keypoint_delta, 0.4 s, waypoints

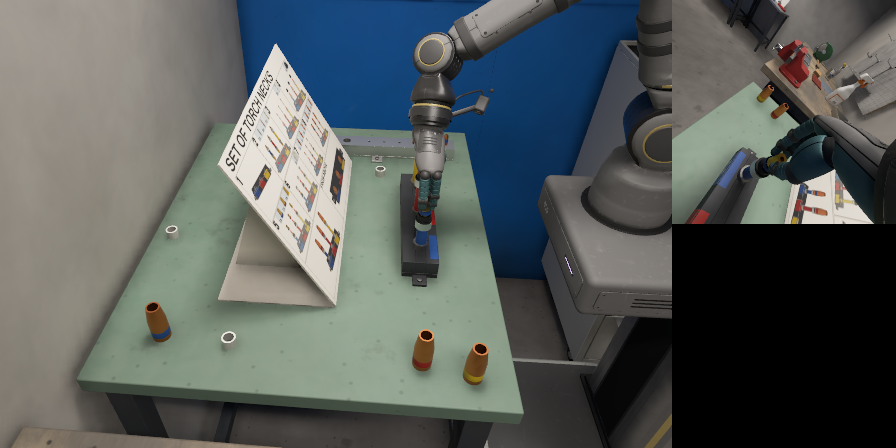R 144 492 646, 0 100 0, -21 0 -98, 8, tips 12 28 105, 20 47 106, 5 50 106. Base. Camera 627, 0 64 77, 100 0 0

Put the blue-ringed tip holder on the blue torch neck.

R500500500512500482488500519t502506499i499498499m500497499 B500500500
